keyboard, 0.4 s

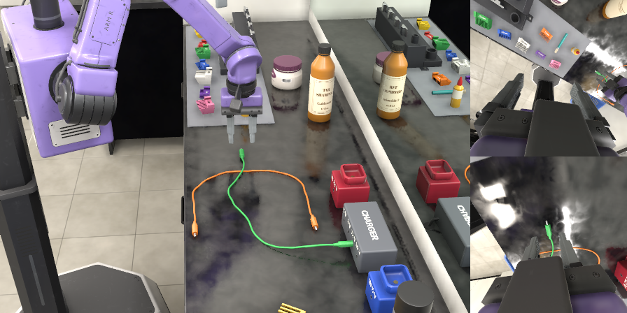R 10 758 1220, 0 100 0, 100 0 4, 40. L -60 511 1512, 0 100 0, 42 0 -91, 94. Base. Camera 817, 0 56 83, 100 1 0

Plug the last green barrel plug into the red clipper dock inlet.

R> d1 f27 x12
